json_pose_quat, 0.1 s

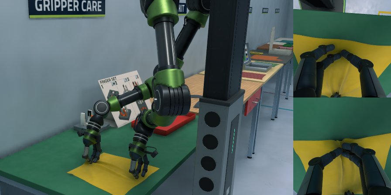R 386 216 15, 0 -1 -100, -3 -100 1, 0, tips 0 -7 141, 12 8 144, -12 5 144. L 145 223 16, 0 0 -100, 4 100 0, 5, tips 0 5 143, 12 -26 146, -12 -9 145. Base. Camera -474 1321 697, 46 -85 -26, -88 -48 4
{"right": {"position": [0.386, 0.216, 0.015], "rotation": [0.004, 1.000, -0.016, 0.002], "gripper": 0.000, "thumb": [0.000, -0.007, 0.141], "index": [0.012, 0.008, 0.144], "middle": [-0.012, 0.005, 0.144]}, "left": {"position": [0.145, 0.223, 0.016], "rotation": [0.002, 0.018, 1.000, -0.002], "gripper": 0.005, "thumb": [0.000, 0.005, 0.143], "index": [0.012, -0.026, 0.146], "middle": [-0.012, -0.009, 0.145]}, "base": [0.000, 0.000, 0.000]}

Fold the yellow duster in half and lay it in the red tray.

{"right": {"position": [0.386, 0.215, 0.014], "thumb": [0.000, 0.000, 0.138], "index": [0.012, 0.001, 0.142], "middle": [-0.012, -0.003, 0.141]}, "left": {"position": [0.145, 0.224, 0.013], "rotation": [0.001, 0.018, 1.000, -0.001], "gripper": 0.000, "thumb": [0.000, -0.006, 0.137], "index": [0.012, -0.014, 0.143], "middle": [-0.012, 0.001, 0.141]}}
